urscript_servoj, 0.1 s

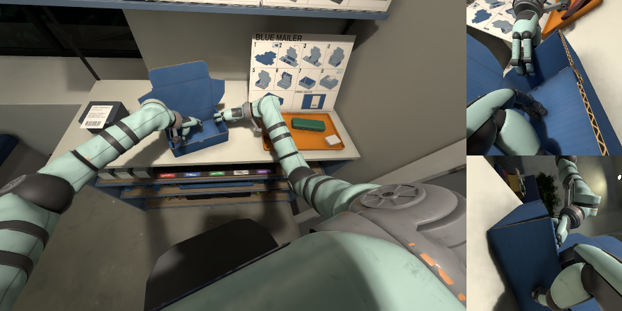R joints 31 18 7 82 102 -86 -72, 577 -176 36, 54 36 -76, -2 91 41, 11, tips 12 34 104, 18 56 104, 3 58 104. L joints 69 23 -60 72 82 -59 9, 556 -52 14, 1 -1 -100, -46 89 -1, 65, tips 12 1 104, 17 -76 105, 3 -78 105. Torso joints 223. Base. Camera 136 -30 530, 46 -23 -86, -37 -93 6
servoj([0.5483, 0.3203, 0.1247, 1.4354, 1.7774, -1.5016, -1.2525]) # right
rq_move(220) # right
set_thumb([0.012, 0.034, 0.104]) # right
set_index([0.018, 0.056, 0.104]) # right
set_middle([0.003, 0.058, 0.104]) # right
servoj([1.1980, 0.3957, -1.0505, 1.2498, 1.4340, -1.0331, 0.1543]) # left
rq_move(49) # left
set_thumb([0.012, 0.001, 0.104]) # left
set_index([0.017, -0.076, 0.105]) # left
set_middle([0.003, -0.078, 0.105]) # left
set_torso([0.223])
set_base([0.000, 0.000, 0.0000])

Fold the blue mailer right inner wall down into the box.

servoj([0.5782, 0.3401, 0.0636, 1.4684, 1.6545, -1.5423, -1.1552]) # right
rq_move(254) # right
set_thumb([0.015, 0.045, 0.099]) # right
set_index([0.018, 0.058, 0.104]) # right
set_middle([0.004, 0.055, 0.103]) # right
servoj([1.1953, 0.3829, -1.0578, 1.2239, 1.4361, -1.0325, 0.1382]) # left
rq_move(51) # left
set_thumb([0.012, -0.001, 0.104]) # left
set_index([0.018, -0.078, 0.105]) # left
set_middle([0.004, -0.079, 0.105]) # left
set_base([0.000, 0.000, 0.0001])
